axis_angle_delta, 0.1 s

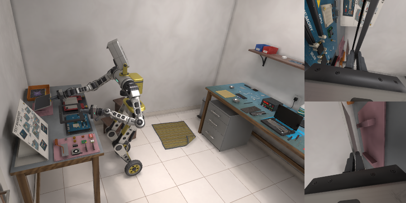R 689 -163 90, 97 -5 -25, -25 1 -97, 5. L 476 175 117, 92 -40 0, 0 0 100, 9. Base. Camera 706 1694 1050, -45 -76 -47, -88 46 10

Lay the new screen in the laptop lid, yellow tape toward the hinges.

right position: -4.7 0.4 1.1; rotation: -0.04 -1.00 0.02 2.5
left position: 0.0 0.0 0.0; rotation: -0.08 -0.88 0.47 0.1; gripper: 0.0
base: 0.0 0.0 0.0
